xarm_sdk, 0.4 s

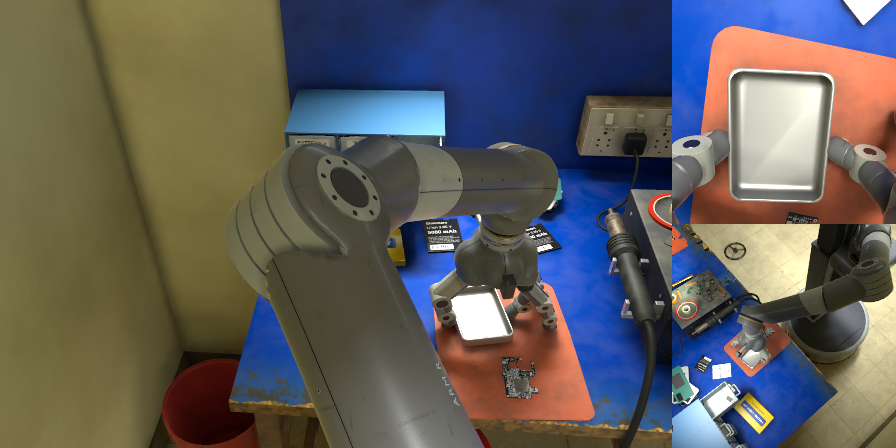R 57 -631 26, 3 -14 -99, -98 -22 0, 74, tips 0 -54 176, 30 95 176, 0 44 178, -30 95 177. Camera 168 93 793, 11 -76 -64, -99 -11 -5
arm.set_servo_cartesian([57.0, -631.3, 26.4, 180.0, -8.1, -77.3])
arm.set_gripper_position(416)
arm.move_thumb(0.0, -54.1, 175.6)
arm.move_index(30.3, 94.7, 176.5)
arm.move_middle(0.0, 43.7, 177.7)
arm.move_ring(-30.3, 94.6, 176.5)

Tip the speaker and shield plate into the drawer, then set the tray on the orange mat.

arm.set_servo_cartesian([57.6, -631.1, 25.6, 180.0, -7.8, -77.2])
arm.set_gripper_position(437)
arm.move_thumb(0.0, -56.7, 175.6)
arm.move_index(30.3, 94.8, 176.4)
arm.move_middle(0.0, 46.2, 177.6)
arm.move_ring(-30.3, 94.5, 176.6)
